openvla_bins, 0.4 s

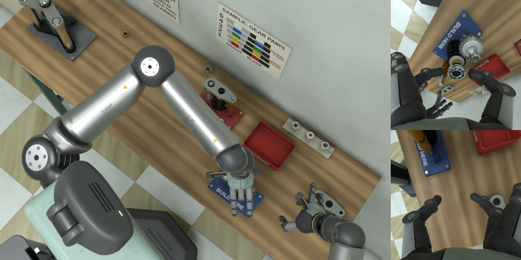R 299 252 1346, -30 -4 95, 77 -61 22, 58, tips 0 -38 145, 23 102 129, 0 37 147, -23 102 129. L 140 157 1328, 12 33 94, 0 -94 33, 44, tips 0 32 129, 23 -97 134, 0 -30 130, -23 -100 132. Base. Camera 1448, 0 -34 -94

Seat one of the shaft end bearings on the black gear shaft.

128 128 128 128 128 128 119 128 128 128 128 128 128 128 128 128 128 128 128 128 127 127 128 128 128 90 128 128 128 128 126 126 128 128 128 128 127 127 128 128 128
